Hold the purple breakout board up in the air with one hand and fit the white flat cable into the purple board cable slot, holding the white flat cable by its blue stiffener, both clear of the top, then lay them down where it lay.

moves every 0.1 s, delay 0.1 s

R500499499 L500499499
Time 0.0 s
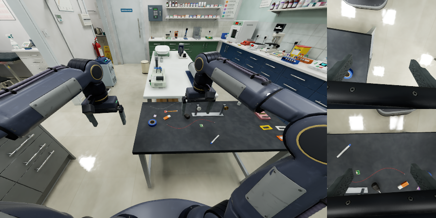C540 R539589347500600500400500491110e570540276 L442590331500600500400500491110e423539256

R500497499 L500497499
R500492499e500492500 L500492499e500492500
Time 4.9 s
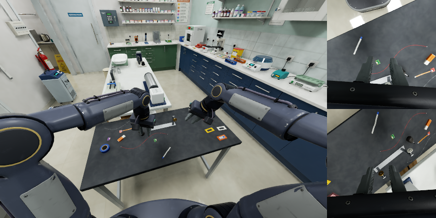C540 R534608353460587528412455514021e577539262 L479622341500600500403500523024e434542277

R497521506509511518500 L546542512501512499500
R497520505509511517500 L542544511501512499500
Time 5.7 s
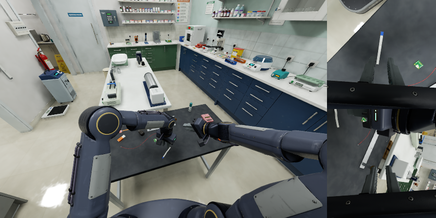C540 R532625357440553561448417521016e577540264 L504662347499600499416500553022e455558304

R499504501504504505500 L501518500
L500507499501501500500
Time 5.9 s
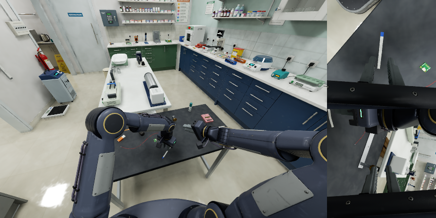C540 R532627358440547565453414520016e578541268 L505668348500600500418500557022e457562307

hold
hold
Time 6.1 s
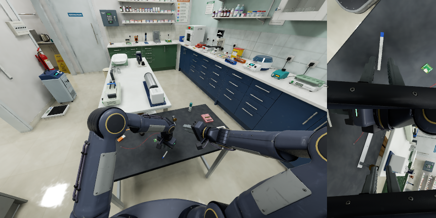C540 R532627358440546565454413519016e578541269 L505669348500600500418500557022e457563308

hold
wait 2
L499498499
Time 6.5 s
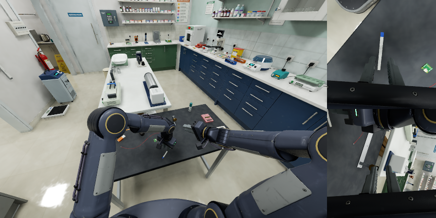C540 R532627358440546565454413519016e578541269 L505669348500600500418500557022e457563308

R499498498
hold
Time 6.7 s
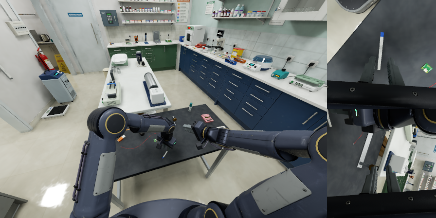C540 R532627358440546565454413519016e578541269 L505669348500600500418500557022e457562308

hold
L499500499
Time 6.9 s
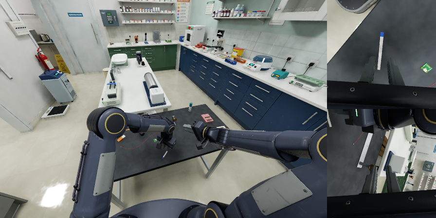C540 R532626358440546565454413519016e578541268 L505669348500600500418500557022e457562308

L500505499
L500511498
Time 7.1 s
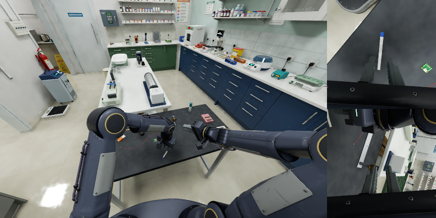C540 R532626358440546565454413519016e578541268 L505669348500600500418500557022e457562308

L501518498
L502521499
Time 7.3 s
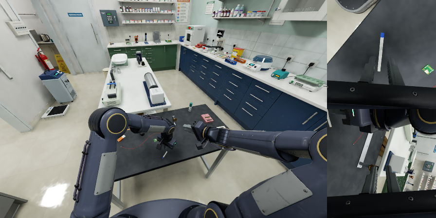C540 R532626358440546565454413519016e578541268 L505671348500600500418500557022e458563309

L501518499
L499511499
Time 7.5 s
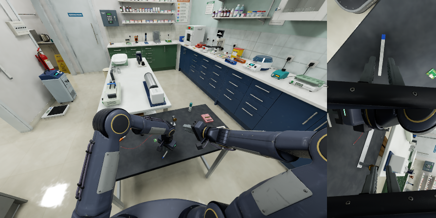C540 R532626358440546565454413519016e578541268 L506676347500600500418500557022e460566310

L499506499
L499504499
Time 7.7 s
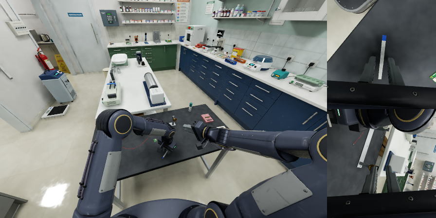C540 R532626358440546565454413519016e578541268 L506679347500600500418500557022e461567311

hold
hold
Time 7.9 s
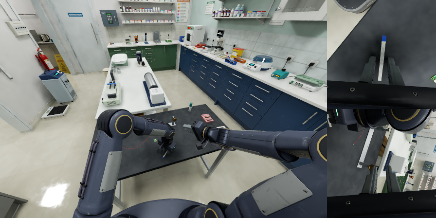C540 R532626358440546565454413519016e578541268 L506680347500600500418500557022e461568312

hold
L500499499499500500478
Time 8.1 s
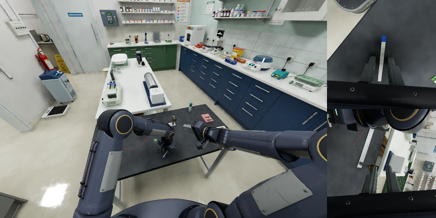C540 R532626358440546565454413519016e578541268 L506680347500600500418500557022e461568312

hold
hold
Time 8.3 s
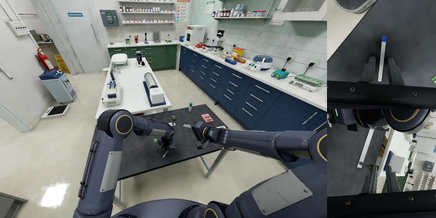C540 R532626358440546565454413519016e578541268 L506680347500600500418500557022e461568312

hold
hold
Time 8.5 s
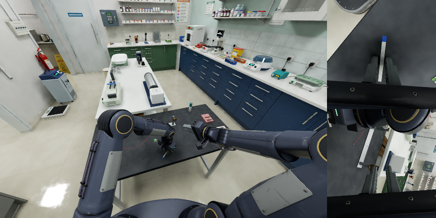C540 R532626358440546565454413519016e578541268 L506680347500600499418500557014e461568312

hold
L499492500501501500500
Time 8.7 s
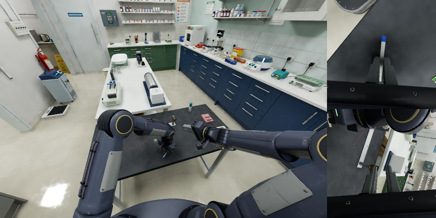C540 R532626358440546565454413519016e578541268 L506680347500600499418500557006e461568312

L499480500501502500500
L499466500500503500500
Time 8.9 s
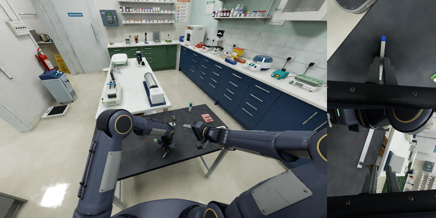C540 R532626358440546565454413519016e578541268 L506679347500600500418500557006e460567311

L499453501500504500500
L499446503500505500500
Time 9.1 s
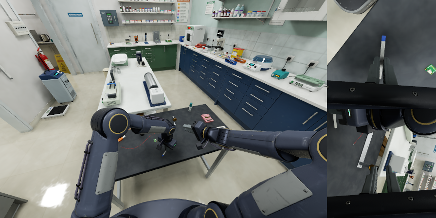C540 R532626358440546565454413519016e578541268 L506672348500600500419500559006e459564309

L498444504500505500500
R494499500502500501500 L497446509499505500500
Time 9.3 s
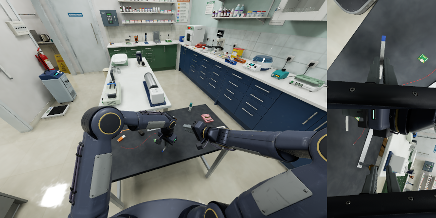C540 R532626358440546565454413519016e578541268 L506658349500600500422500563006e456560305

R484499503505500504500 L496450517499505500500
R473499505507500507500 L494456527500506500500
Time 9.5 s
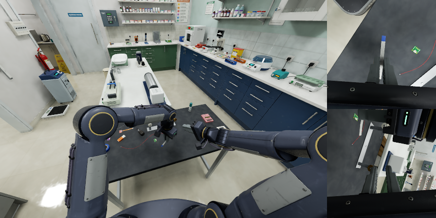C539 R530626359439544567455412517016e578541269 L505646352500600500425500566006e453556303

R464499507510500509500 L492463535500506500500
R459498508513500511500 L491468540500505500500
